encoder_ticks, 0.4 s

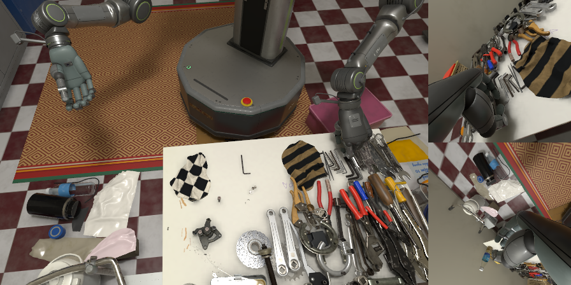R joints 22 10 96 51 -80 134, 692 -113 256, 50 87 0, 0 0 -100, 18, tips 18 38 148, 25 74 149, 5 73 149, -15 75 145, -33 77 130. L joints -42 28 118 -12 -61 64, 161 548 13, -11 9 -99, -63 -78 0, 6, tips 21 -38 128, 21 -73 130, 8 -52 89, -12 -48 79, -25 -46 71. Torso joints 392. Camera 807 519 830, -40 -34 -85, -64 77 -1
2293,2158,3137,2627,1137,3572,18,18,38,148,25,74,149,5,73,149,-15,75,145,-33,77,130,1565,2369,3388,1910,1355,2778,6,21,-38,128,21,-73,130,8,-52,89,-12,-48,79,-25,-46,71,392

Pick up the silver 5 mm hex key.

2294,2157,3137,2626,1137,3573,18,18,38,148,25,74,149,5,73,149,-15,75,145,-33,77,130,1577,2346,3347,1893,1387,2773,6,21,-38,128,21,-73,130,8,-52,89,-12,-48,78,-25,-46,71,392
